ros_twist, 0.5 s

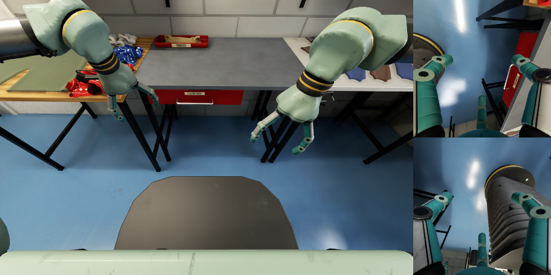R 374 -193 861, -4 16 -99, -97 21 7, 117, tips 0 -67 147, 58 33 147, -58 34 147. L 504 235 872, 27 -1 -96, 83 52 22, 117, tips 0 67 147, 57 -33 147, -57 -33 147. Base. Head 0 52. Camera 100 0 1200, 62 0 -79, 0 -100 0

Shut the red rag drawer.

right_twist: {linear: {x: 0.000, y: 0.001, z: 0.000}, angular: {x: 0.00, y: 0.00, z: 0.00}}
right_gripper: {position: 0.118}
right_thumb: {thumb_x: 0.000, thumb_y: 0.000, thumb_z: 0.000}
right_index: {index_x: 0.000, index_y: 0.000, index_z: 0.000}
right_middle: {middle_x: 0.000, middle_y: 0.000, middle_z: 0.000}
left_twist: {linear: {x: 0.000, y: 0.001, z: 0.000}, angular: {x: 0.00, y: 0.00, z: 0.00}}
left_gripper: {position: 0.117}
left_thumb: {thumb_x: 0.000, thumb_y: 0.000, thumb_z: 0.000}
left_index: {index_x: 0.000, index_y: 0.000, index_z: 0.000}
left_middle: {middle_x: 0.000, middle_y: 0.000, middle_z: 0.000}
cmd_vel: {linear: {x: 0.000, y: 0.000}, angular: {z: 0.000}}
head: {pan: 0.00, tilt: 0.00}
